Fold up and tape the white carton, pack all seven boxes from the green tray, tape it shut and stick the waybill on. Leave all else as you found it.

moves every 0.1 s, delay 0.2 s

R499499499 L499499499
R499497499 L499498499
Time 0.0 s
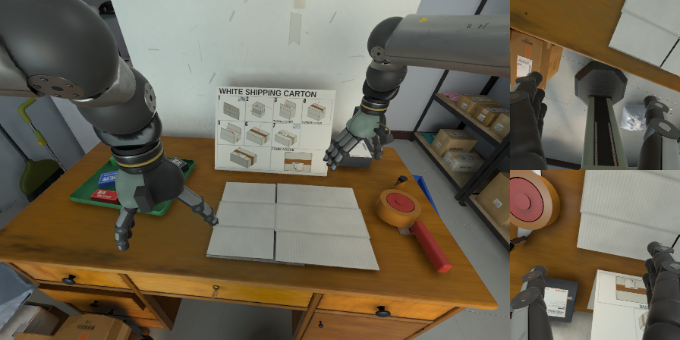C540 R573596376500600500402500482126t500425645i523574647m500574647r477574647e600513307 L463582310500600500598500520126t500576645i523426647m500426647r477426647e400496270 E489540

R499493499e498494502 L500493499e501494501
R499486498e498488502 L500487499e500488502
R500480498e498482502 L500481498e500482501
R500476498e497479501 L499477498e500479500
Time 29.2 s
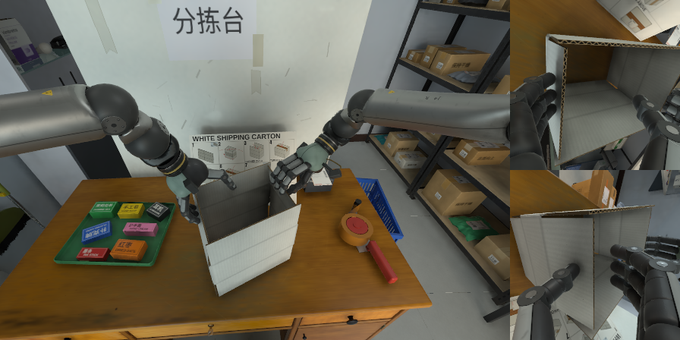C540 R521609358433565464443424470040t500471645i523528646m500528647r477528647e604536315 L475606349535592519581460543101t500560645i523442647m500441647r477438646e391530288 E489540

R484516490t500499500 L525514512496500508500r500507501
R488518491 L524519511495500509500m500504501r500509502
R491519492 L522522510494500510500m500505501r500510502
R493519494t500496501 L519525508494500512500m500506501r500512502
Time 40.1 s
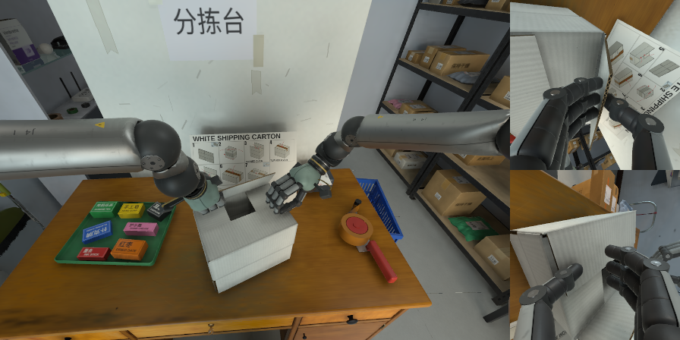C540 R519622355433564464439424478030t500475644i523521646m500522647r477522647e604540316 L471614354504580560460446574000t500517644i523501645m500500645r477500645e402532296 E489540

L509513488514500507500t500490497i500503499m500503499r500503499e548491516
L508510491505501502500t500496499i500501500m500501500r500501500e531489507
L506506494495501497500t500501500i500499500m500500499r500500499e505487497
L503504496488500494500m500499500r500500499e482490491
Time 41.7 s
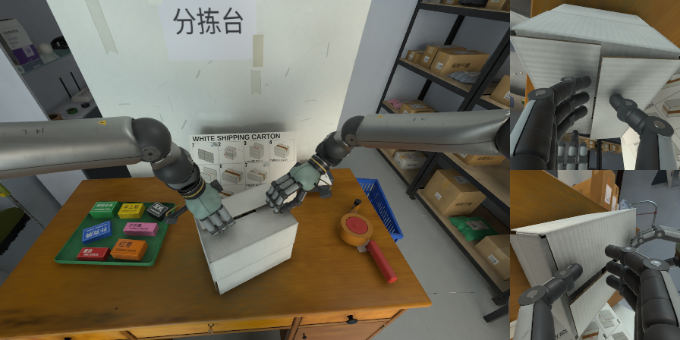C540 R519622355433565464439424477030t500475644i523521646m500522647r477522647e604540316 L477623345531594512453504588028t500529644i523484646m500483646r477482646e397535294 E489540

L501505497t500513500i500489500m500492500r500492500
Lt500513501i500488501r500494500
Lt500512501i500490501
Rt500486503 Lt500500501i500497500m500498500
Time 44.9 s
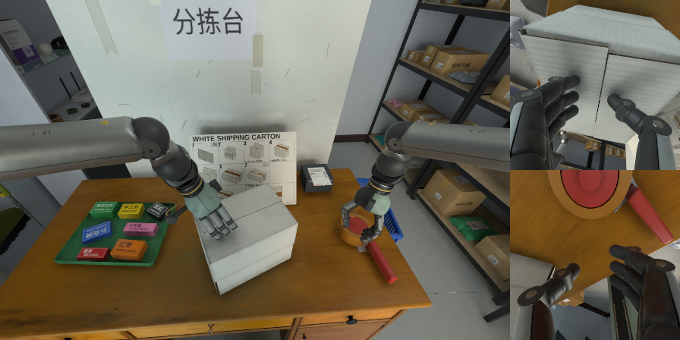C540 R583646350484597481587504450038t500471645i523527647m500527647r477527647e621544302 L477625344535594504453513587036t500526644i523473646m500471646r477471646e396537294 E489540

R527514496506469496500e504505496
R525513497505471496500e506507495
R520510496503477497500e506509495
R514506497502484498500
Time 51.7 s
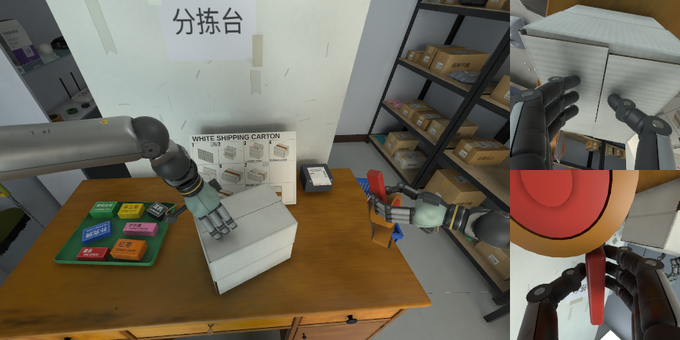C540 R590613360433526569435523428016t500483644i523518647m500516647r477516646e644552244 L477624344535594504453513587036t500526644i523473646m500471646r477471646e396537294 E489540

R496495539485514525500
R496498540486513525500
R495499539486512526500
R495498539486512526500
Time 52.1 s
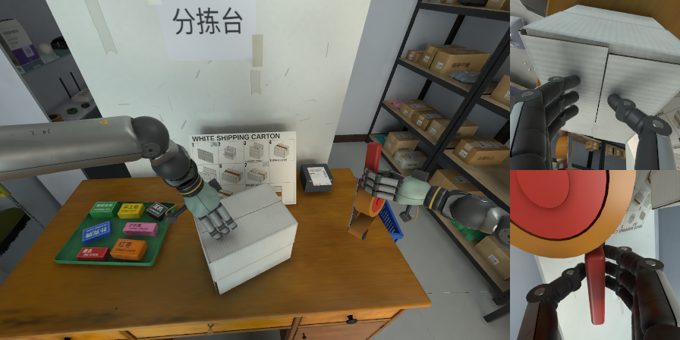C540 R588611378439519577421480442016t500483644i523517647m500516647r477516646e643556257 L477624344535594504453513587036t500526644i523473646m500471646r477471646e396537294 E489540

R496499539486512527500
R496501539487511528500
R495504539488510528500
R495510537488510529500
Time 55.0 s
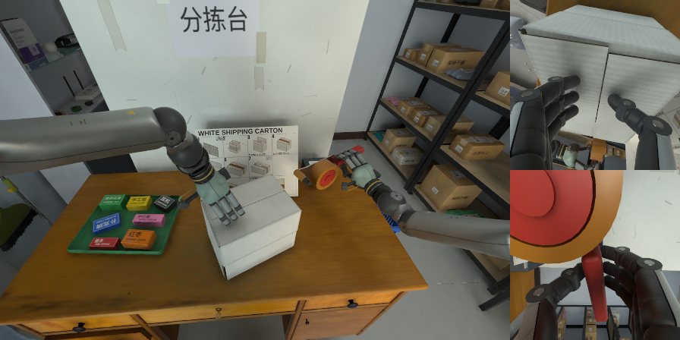C540 R586629417462498593489401493016t500482644i523514646m500515646r477516646e622580295 L482625356535594505453513587037t500526644i523473646m500471646r477471646e407538299 E489540

L502505510 B489509499
L502505508 B491508499
R498497499 L501505507 B492506499
L500505506500499500500 B493505499
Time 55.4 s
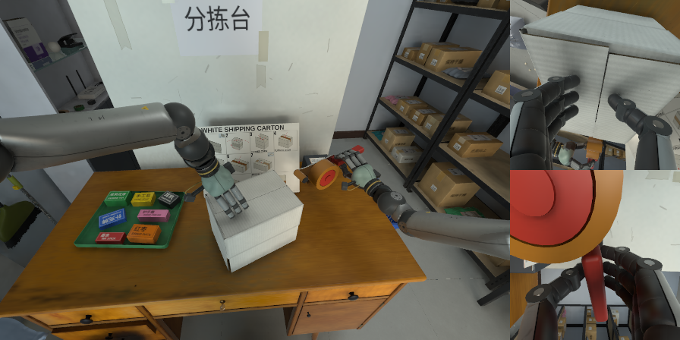C540 R585629417462498593489401493016t500482644i523514646m500515646r477516646e622580295 L484625361535594504452514587037t500526644i523473646m500471646r477471646e411538301 E489540

L499505505 B494505499
Ri500485493m500483493r500483493 L499505503 B496504499
B497502500
hold
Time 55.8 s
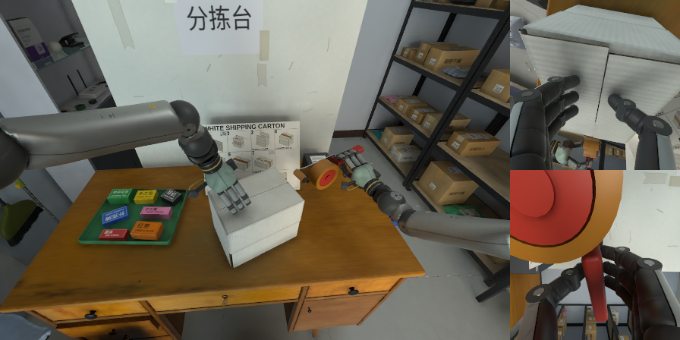C540 R585629417462498593489401493016t500482644i523514646m500515646r477516646e622580295 L486625364535594505452513587037t500526644i523472646m500471646r477471646e414538303 E489540

hold
R497509500501500501500 L499503499500500500500
R495520502501499502500 L499507499
R491529502499499504500
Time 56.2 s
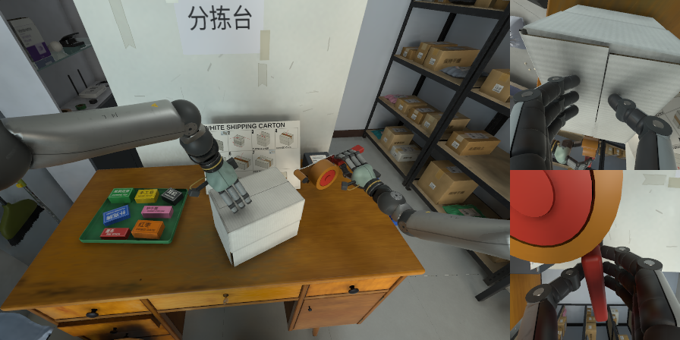C540 R585629417462498593489401493016t500482644i523514646m500515646r477516646e622580295 L486625365535594505452513587037t500526644i523473646m500471646r477471646e415539303 E489540

R489529501499500505500 L498507498
R484521495499500504500
R481509491
R483500490
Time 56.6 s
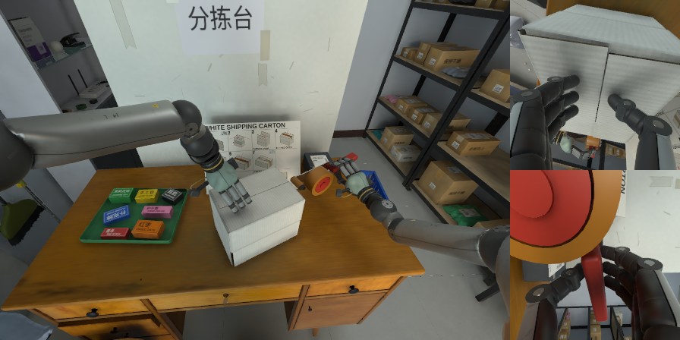C540 R583640419462496592493401492016t500482644i523514646m500515646r477516646e614591299 L486625365535594505452513587037t500526644i523472646m500471646r477471646e416539303 E489540

R487498492 L499507498
R491492495e503492502
R491487496
R492483497
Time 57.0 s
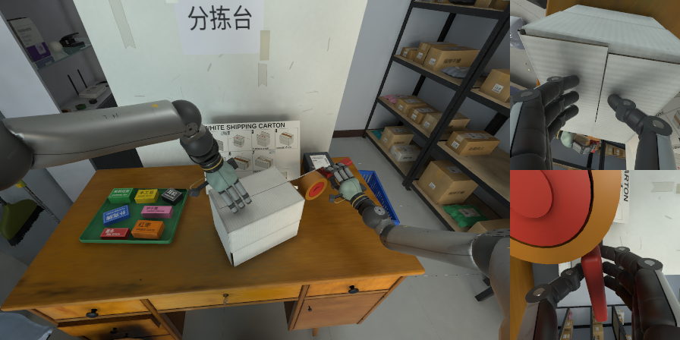C540 R577642416463496593493401493016t500482644i523514646m500515646r477516646e614591298 L486625365534594505452513587037t500526644i523472646m500471646r477471646e415539303 E489540

R493482497i500488495m500484493
R493481498
R494481498500498501500
R494479498501498499500
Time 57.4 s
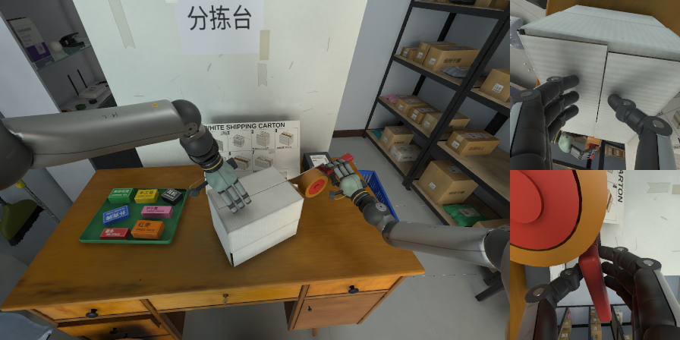C540 R577637415463496593493401492016t500481645i523512645m500514646r477517646e617587298 L486625365534594505452513587037t500526644i523472646m500471646r477471646e415539303 E489540

R494474497502499496500i500491496r500481493
R492467496505499491500
R489459494509499485500
R483450491512499479500e513472495
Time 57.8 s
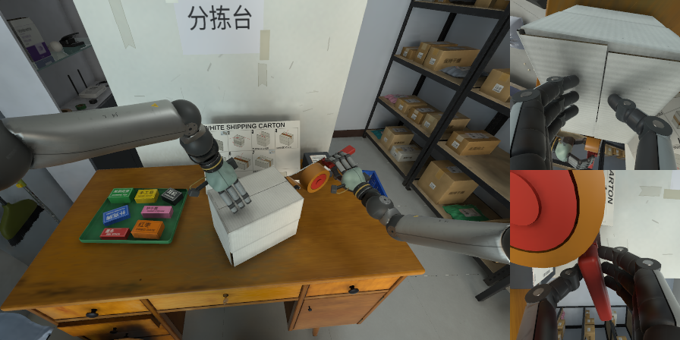C540 R576628415462495592488401490016t500481645i523512645m500514646r477517646e621581296 L486625365534594505452513587037t500526644i523472646m500471646r477471646e415539303 E489540

R479443489515499474500
R473443485516499472500
R468445482516499472500
R463453479516500473500
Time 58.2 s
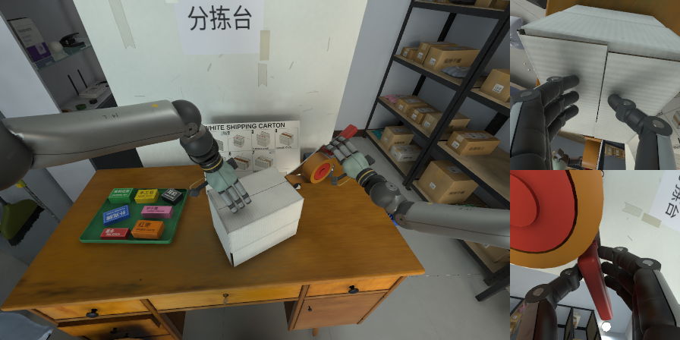C540 R570606412459491591453417470016t500481645i523511645m500514646r477517647e628568291 L486625365535594505452513587037t500526644i523472646m500471646r477471646e415539303 E489540

R458460476517500472500
R455469474516500471500
R455473474516500472500
R455480474515500474500e496492508
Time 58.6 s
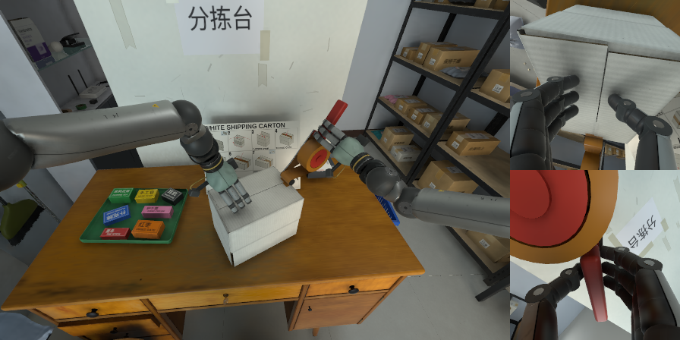C540 R553587403454488588424454454016t500481645i523514645m500514646r477515646e631563289 L486625366535594505452513587037t500526644i523472646m500471646r477471646e416539303 E489540

R458485476514500477500
R468491482510499483500
R479497488505499490500
R489499493503500496500
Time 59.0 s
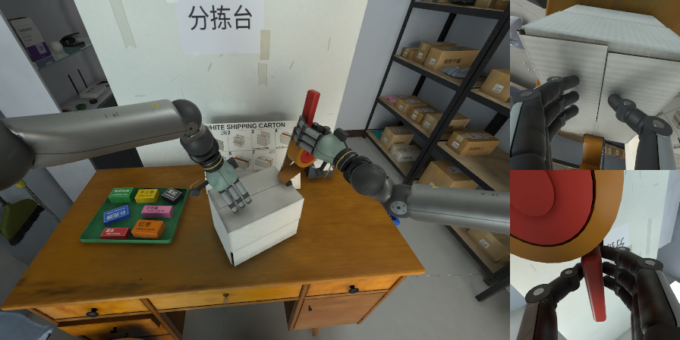C540 R537580394450488586414491449016t500481644i523514645m500515646r477515646e630560292 L486624366535594505452513587037t500526644i523472646m500471646r477471646e416539303 E489540

R496500497501500499500
hold
hold
R492500495501500499500
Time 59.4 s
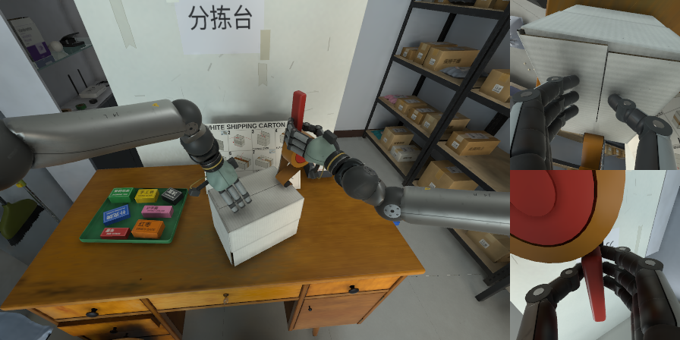C540 R531579391449488585414501449016t500481644i523514646m500515646r477515646e629561293 L486624366535594505452513587037t500526644i523472646m500471646r477471646e416539303 E489540

R483501490501500498500 L500505498
R474501486 L499495498
R470501483 L496483498
R467501480 L481469498501500498500t500504500m500499500r500499500
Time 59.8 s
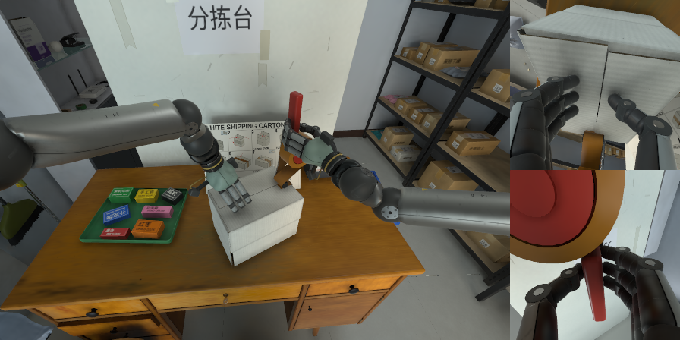C540 R527579388448488585414502448016t500481644i523514645m500515646r477515646e627562296 L486624365534594505452513587038t500527644i523472646m500471646r477471646e416538303 E489540

R467501479 L464462494501500497500
R466501479e478508522 L450463492500499497500t500502500
R466501480 L444466492500499496500
R468501481 L443468492500499496500
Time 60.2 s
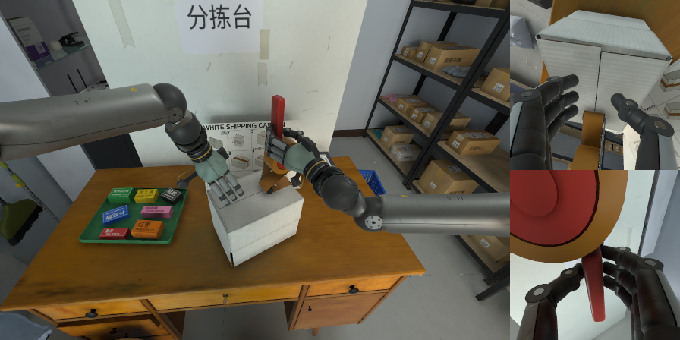C540 R513579380448488585414502448016t500481644i523515646m500515646r477515646e619566303 L476611364537593506452513587043t500531645i523471647m500471646r477470646e403531296 E489540

R468501481 L443468492500500496500e469486474
R468501480 L443467492500500497500e474484474
R468501480 L443467492501499497500e478486475
R468501480 L443468492500499497500e483487477
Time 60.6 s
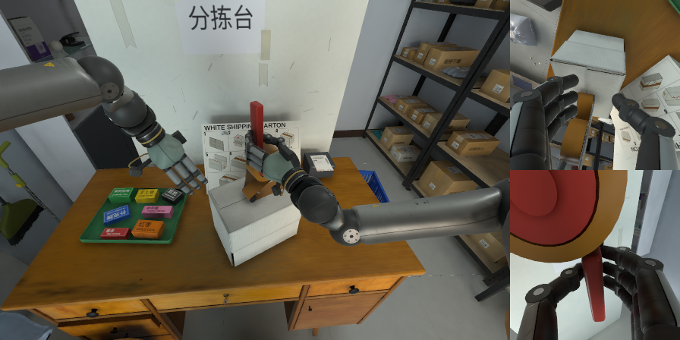C540 R500579373448488585414503448016t500481644i523515646m500515646r477515646e609572312 L452598361542590507452516586043t500532645i523471647m500470646r477470646e389525284 E489540

R467501481 L443469492500499497500e489486481
R468501481 L446469493500500497500
R469501481e461531506 L450471493500500497500
R474499483502501497500e468534500 L461477494500499498500
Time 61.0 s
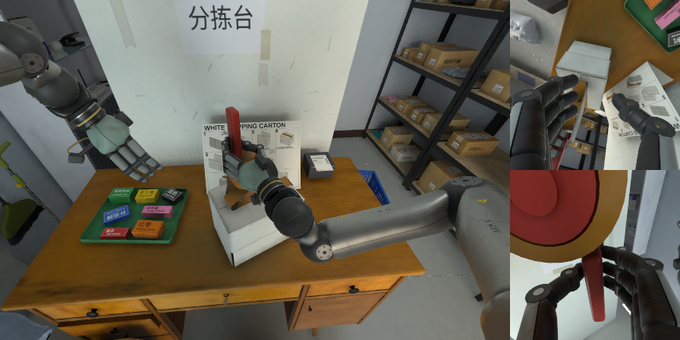C540 R486579365448488585415503448016t500481644i523515646m500515646r477515646e593580319 L427584358547588509451518585043t500532645i523471647m500470646r477470646e382519274 E489540

R479496486504501493500e475529497 L474484495500499499500e506486497
R481494487507500491500e477523496 L488491497e507489500
R478496485508500488500e475523495 L498496498e505495503
R468501480511500481500e465532490 L502500499500500500500e503499505
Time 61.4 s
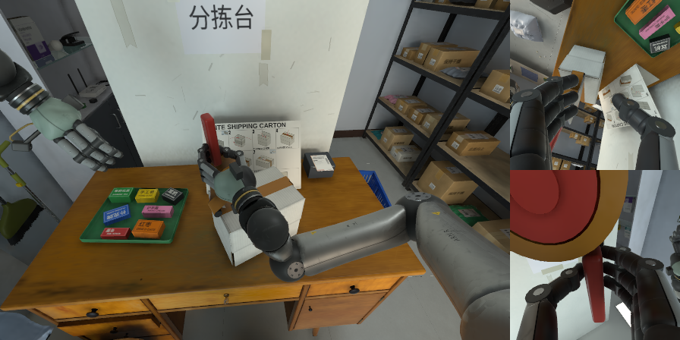C540 R476579359448489585415508449016t500481644i523515646m500515646r477515646e584591318 L413575356550586509451519585043t500532645i523471647m500470646r477470646e383515271 E489540

R458506474515500475500e455540482
R454515471517500472500e452545472
R454523472517501471500e455542468
R457531473517501470500e460534468
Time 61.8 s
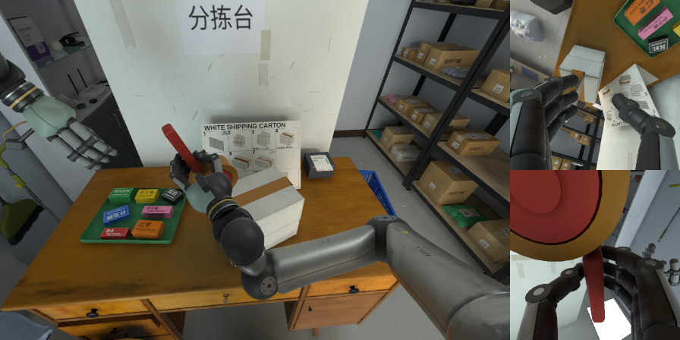C540 R461581351445490583421539452016t500482644i523515646m500515646r477515646e569605313 L411575356550586509451519585043t500532645i523471647m500470646r477470646e383514271 E489540

R459536474518500470500i500486495e466520476 L504499498
R463543477518500469500e472509485 L513501500500501502500
R468549480517500470500e476505490 L524505502499501503500
R475555484516500470500i500484494r500484492e482504491 L539509503499501504500
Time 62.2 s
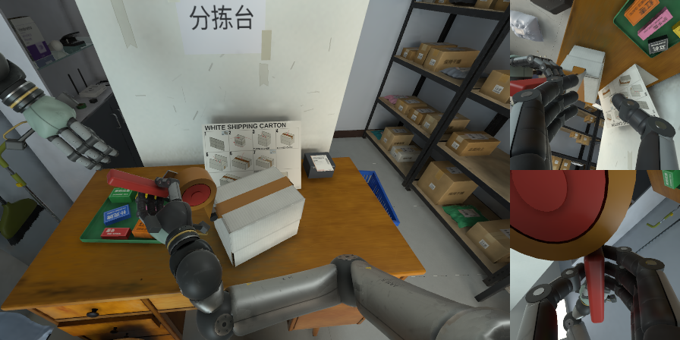C540 R442594340442495581447578467016t500482644i523517646m500516646r477515646e551620300 L412575356550586509451519585043t500532645i523471647m500470646r477470646e384514271 E489540

R483555488515500472500e487504492 L551512504499501506500
R490544491512500478500e491503493 L559513505499501507500
R493531493509499484500e493502495 L563514506499501507500
R497515497505499491500e496500498 L563515506499501507500
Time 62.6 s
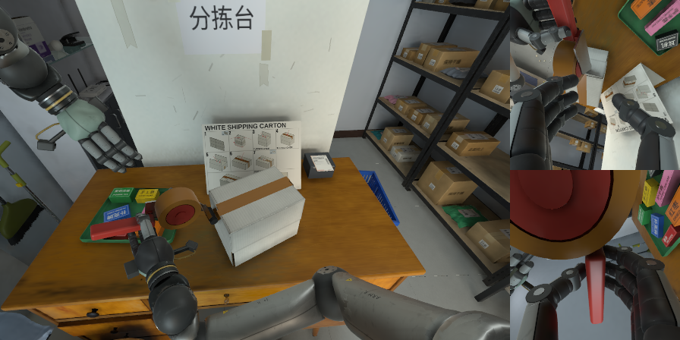C540 R430620333441501581490599491016t500483644i523517647m500516647r477515646e542623294 L430580358543590507452517586043t500532645i523471647m500470646r477470646e389515277 E489540

Re498499501 L561518506499501506500
R501499499500500499500 L560522508500501505500
L556526510500501504500
L553530511500500503500
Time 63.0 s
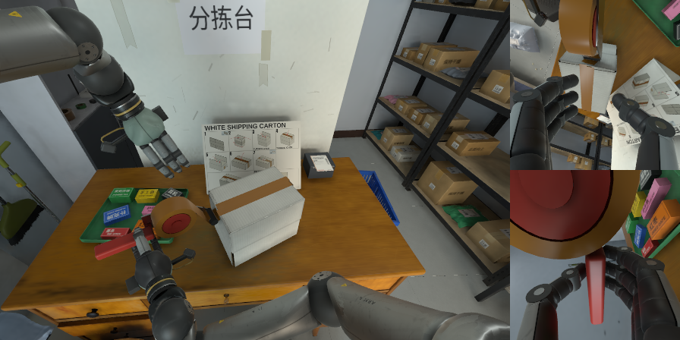C540 R428627332441502581500600497016t500483644i523517647m500516647r477515646e540623293 L456588361534594504451514586043t500532645i523471647m500470646r477470646e403516289 E489540

Rt500527487i500482493m500482492 L551533513
L551536513500500501500
R501498499501500498500 L548536513
L544538512501500501500
